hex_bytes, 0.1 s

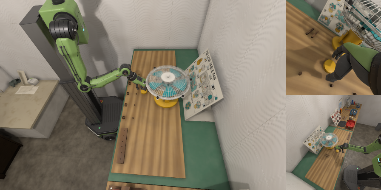R -55 844 707, 0 100 0, 98 0 -17, 66, tips 15 6 124, 24 87 126, 6 87 125, -10 40 67. Base. Camera 887, -5 79 61, 100 7 0

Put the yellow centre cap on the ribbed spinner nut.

7FB80E847800800800501800800800800800800800800800800800800800800800
